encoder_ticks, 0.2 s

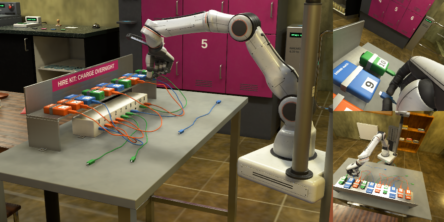R joints -15 31 69 -61 80 72, 784 69 944, 16 7 -98, 42 -91 1, 0, tips 26 51 154, 26 80 156, 9 64 88, -15 62 79, -31 60 72. Torso joints 360. Base. Camera -797 1453 1401, 70 -66 -28, -68 -73 0
1876,2404,2834,1350,2963,2869,0,26,51,154,26,80,156,9,64,88,-15,62,79,-31,60,72,360,0,0,2048

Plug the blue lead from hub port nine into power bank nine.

1875,2422,2807,1344,2974,2849,0,27,62,149,28,69,150,9,64,88,-15,62,79,-31,59,72,360,0,0,2048
